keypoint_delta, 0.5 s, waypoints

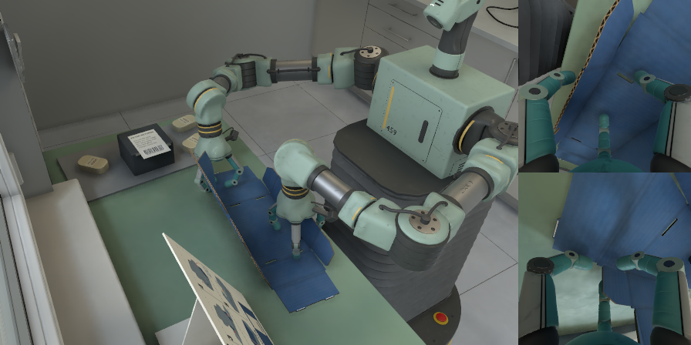R -78 820 943, 12 96 -25, 41 -27 -87, 38, tips 0 -27 132, 23 13 132, -24 13 132. L 120 819 777, 10 99 6, -6 6 -100, 94, tips 0 55 146, 48 -28 146, -47 -28 146. Base. Camera 839, 2 63 78, 100 -4 0

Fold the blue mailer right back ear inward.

R572501496497501508501500499t500500500i500500500m501500500 L498511499505501497506498506t500500500i501500500m498502501 B500500500
